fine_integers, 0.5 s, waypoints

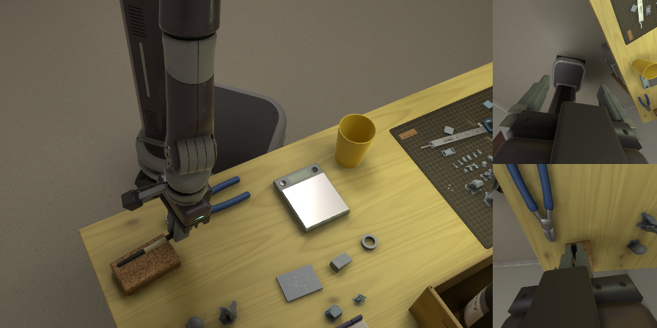R 166 -648 63, -10 -11 -99, 78 -62 -1, 9. L 413 -21 299, 0 0 -100, 0 -100 0, 94. Camera 377 -1054 941, -13 55 -83, 95 30 5
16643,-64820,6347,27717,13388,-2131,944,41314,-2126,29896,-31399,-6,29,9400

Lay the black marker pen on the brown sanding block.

16427,-65471,6010,27658,13384,-2084,0,41316,-2149,29895,-31393,-1,32,9400
